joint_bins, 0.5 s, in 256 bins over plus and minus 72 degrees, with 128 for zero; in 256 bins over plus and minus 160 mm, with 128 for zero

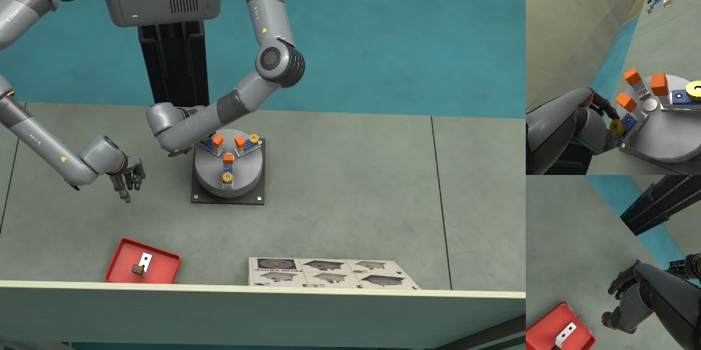R joints 75 65 -93 96 -74 59 48, 508 -150 207, 52 8 -85, -83 27 -48, 33, tips 16 22 123, 26 72 125, 6 72 124, -13 41 66. L joints 85 27 -108 92 -79 88 20, 338 58 148, 0 0 -100, 53 -85 0, 9, tips 15 -29 123, 25 -65 125, 6 -44 68, -13 -40 60. Torso joints 879. Camera 1108 42 1641, -38 10 -92, 15 99 5

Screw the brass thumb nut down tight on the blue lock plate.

128 128 128 128 128 128 128 88 128 128 128 128 128 128 128 128 128 128 128 128 133 124 125 135 116 129 112 0 128 128 128 128 128 128 128 127 125 128 127 127 128
